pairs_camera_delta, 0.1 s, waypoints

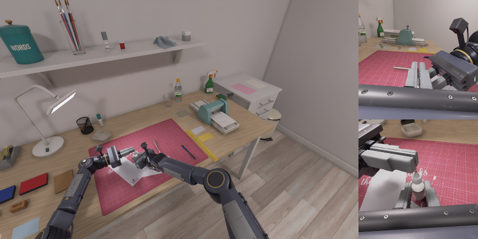R -250 213 902, -70 4 71, 60 -49 63, 25. L -262 167 862, 87 -31 38, 49 54 -68, 3. Camera 1500, 0 -79 -62

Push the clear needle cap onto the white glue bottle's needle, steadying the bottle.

R: position x=+1 y=-1 z=+0 rotation rx=+0.3 ry=-0.4 rz=+0.2 grip=-1 | L: position x=+0 y=+2 z=+2 rotation rx=-0.6 ry=-0.5 rz=+0.8 grip=-3
